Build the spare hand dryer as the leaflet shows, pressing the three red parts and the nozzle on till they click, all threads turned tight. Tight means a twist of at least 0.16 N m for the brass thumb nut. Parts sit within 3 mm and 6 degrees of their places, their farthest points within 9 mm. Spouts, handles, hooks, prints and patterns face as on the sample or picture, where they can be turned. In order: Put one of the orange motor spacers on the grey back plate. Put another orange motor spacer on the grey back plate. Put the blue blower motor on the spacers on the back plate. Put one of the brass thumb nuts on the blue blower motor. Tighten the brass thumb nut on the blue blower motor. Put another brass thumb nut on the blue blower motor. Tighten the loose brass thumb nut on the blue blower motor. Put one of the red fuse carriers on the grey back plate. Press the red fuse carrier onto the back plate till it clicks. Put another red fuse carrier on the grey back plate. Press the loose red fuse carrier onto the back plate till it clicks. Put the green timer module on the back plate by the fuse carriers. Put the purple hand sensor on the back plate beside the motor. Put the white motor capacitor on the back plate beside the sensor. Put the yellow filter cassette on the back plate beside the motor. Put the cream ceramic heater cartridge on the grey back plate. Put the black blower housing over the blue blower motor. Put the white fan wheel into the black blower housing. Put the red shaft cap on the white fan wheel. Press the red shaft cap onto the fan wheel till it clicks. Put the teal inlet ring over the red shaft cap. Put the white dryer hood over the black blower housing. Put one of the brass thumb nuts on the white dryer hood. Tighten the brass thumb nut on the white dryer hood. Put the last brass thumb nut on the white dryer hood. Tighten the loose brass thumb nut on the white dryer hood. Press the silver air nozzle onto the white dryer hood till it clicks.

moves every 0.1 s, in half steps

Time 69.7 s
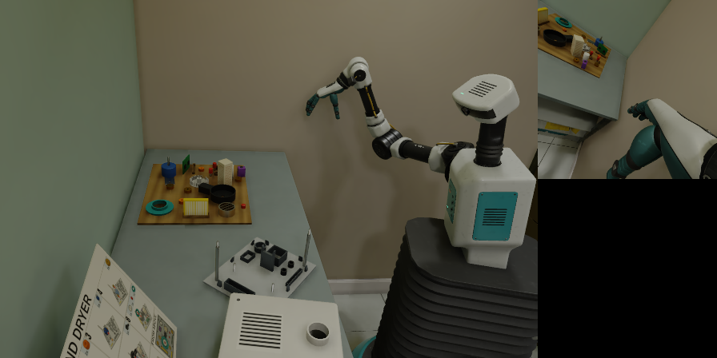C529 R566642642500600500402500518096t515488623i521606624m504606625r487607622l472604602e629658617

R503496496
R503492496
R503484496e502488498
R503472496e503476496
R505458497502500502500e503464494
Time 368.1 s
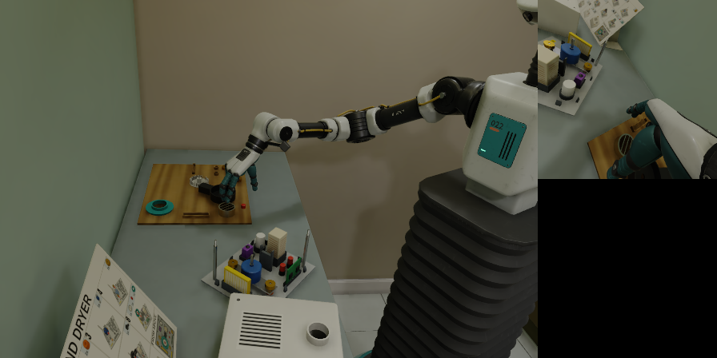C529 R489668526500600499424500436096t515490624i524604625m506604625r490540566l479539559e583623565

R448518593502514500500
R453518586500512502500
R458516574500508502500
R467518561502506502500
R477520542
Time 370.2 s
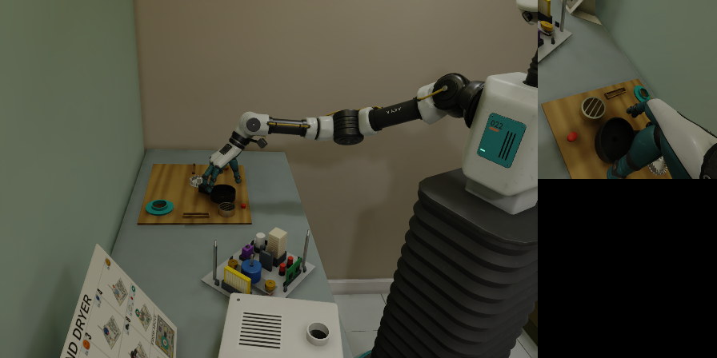C529 R475677551500600500417500443096t515490624i524604625m506604625r490540566l478539559e573620556

R504506498
R504518498
R502526498
R502524500
R504520500
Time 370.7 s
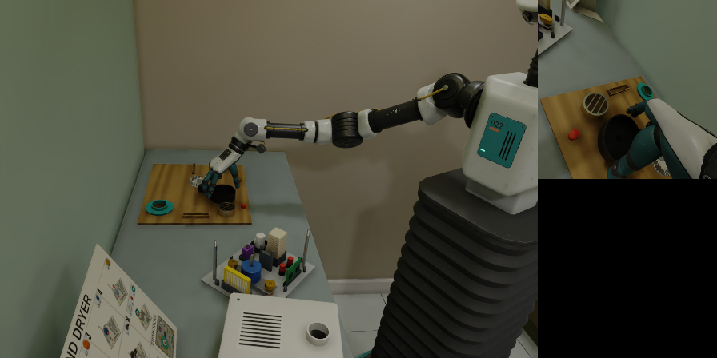C529 R474682551500600500417500444096t515490624i524604625m506604625r490540566l478539559e571622553

R504514498
R504504498
hold
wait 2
R504496500t500508501i500495501m500496500
hold
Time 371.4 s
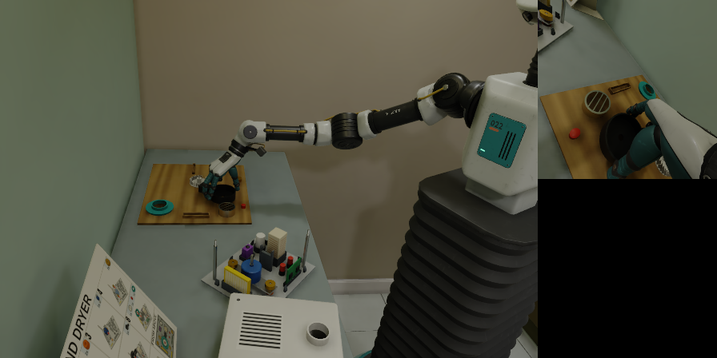C529 R474684551500600500418500443096t515491624i523602625m506603625r490540566l478539559e571622551

Ri500496500m500495500
Rt500504500i500497500m500495500
Rt500504500i500497500m500495500
Rt500504500i500496500m500495500
Rt499500500i500501500m500500499
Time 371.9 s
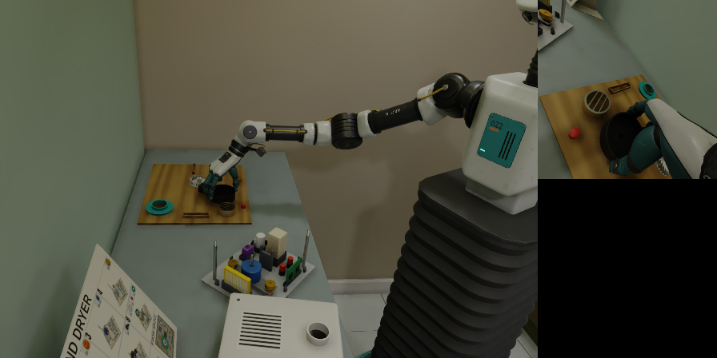C529 R474684551500600500417500443083t515499624i523597626m506596625r490540566l478539559e571622551

Rt500514501i500495501m500494500r500500498l501501499
Rt501529500i499488502m500488500r500500497l501500497
Rt502539497i499481502m500481499
Rr500500497l501500497
Rt502537496i499481501m500481498r500500497
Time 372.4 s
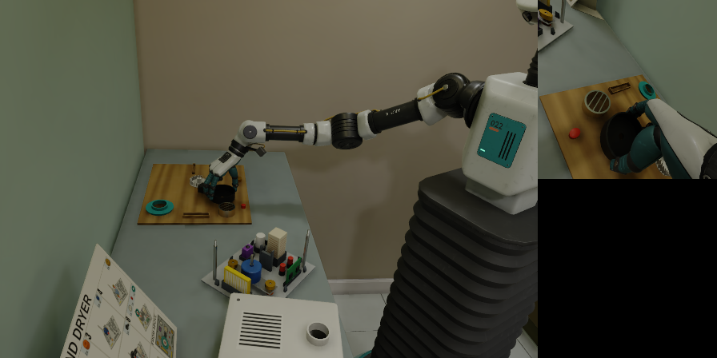C529 R474684551500600500418500443079t515502625i524596626m506596625r490540563l479539557e571622551

Rr500500497l501500498
R504496498r500500497l500500498
hold
Rr500500497l500500498
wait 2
R506472496i498482501r499501498l500501499
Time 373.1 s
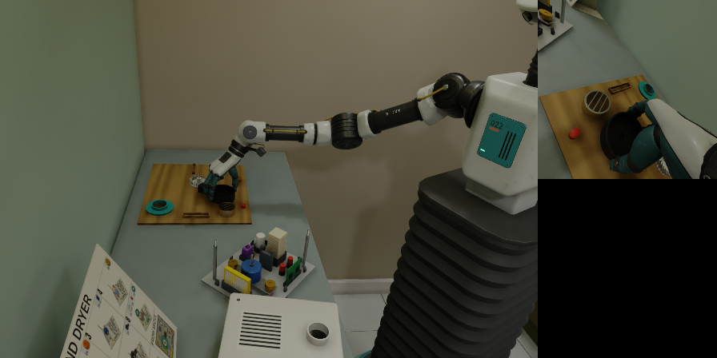C529 R474684551500600500417500443079t515502625i524596626m506596625r491540558l479539553e571622551

R507450489500502500500
R511438469500512500500
R519442442500522500500
R527452417500534500500t502537496r500502499l500501499
R532464399500542500500
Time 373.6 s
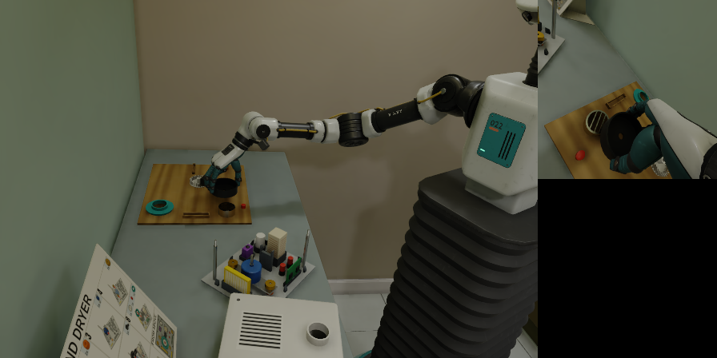C529 R477672541500600501411500455079t515502625i524596626m506596625r490541557l479540551e578624559

R533472387498550500500
R530472385498556500500
R531472389500562500500
R529474395500564500500
R527474397500562500500
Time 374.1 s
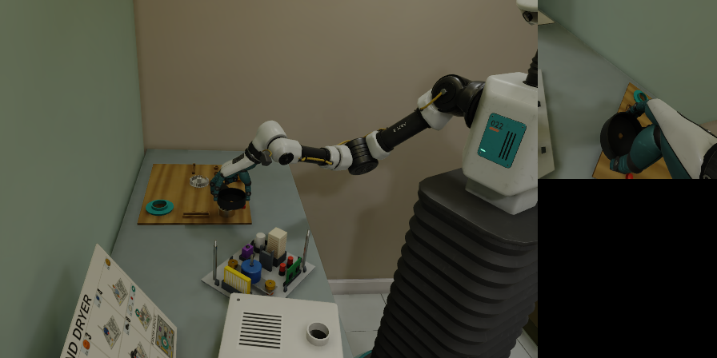C529 R485667514500600500400500502079t515502625i524596626m506596625r490543556l478541551e583641539

R528474399500562500500
R530474399502562498500
R530476399502562498500
R529476397502562498500
R531476395500562500500
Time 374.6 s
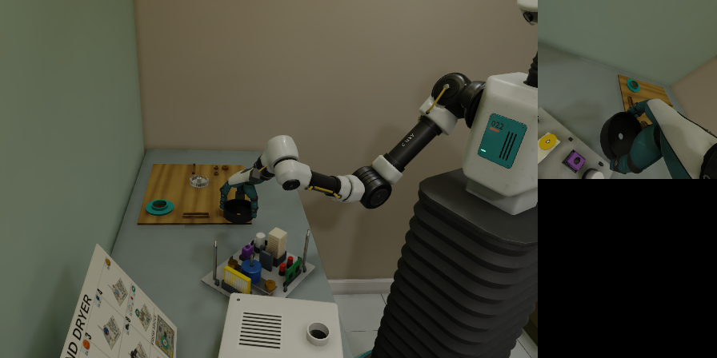C529 R491661489500600499415500553079t515502625i524596626m506596625r490543556l478541551e583644500

R531474391500560500500
R533472387502558500500
R533472391502552500500
R532476399500544500500
R525492416500534500500
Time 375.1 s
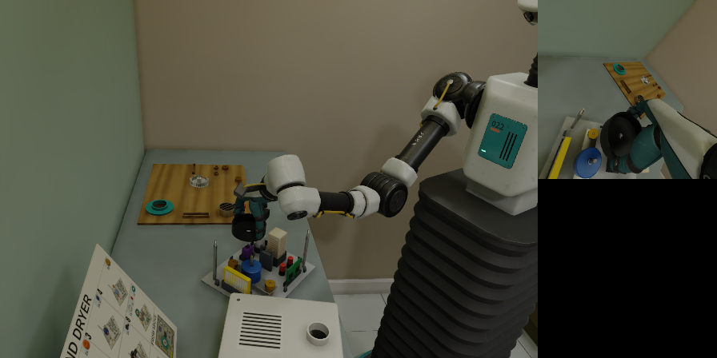C529 R499656462500600500448500586079t515502625i524596626m506596625r490543556l478541551e582631473

R520510432500526500500
R516526454500516500500
R510532477
R505526492
hold
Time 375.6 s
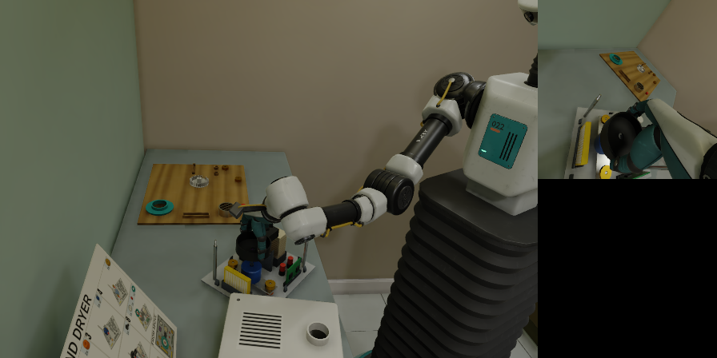C529 R502661452500600500460499592079t515502625i524596626m506596625r490543556l478541551e582626466

R502498500
hold
hold
hold
hold
hold
R502496500
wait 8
R502498500500500498500
R502502502
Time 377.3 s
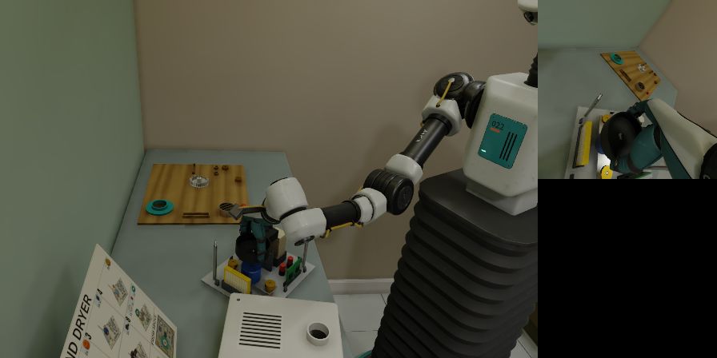C529 R501662452500600500459500591079t515502625i524596626m506596625r490543556l478541551e582626467

R502506502500498498500
R504510500
R504508500
R504508500
R502508500
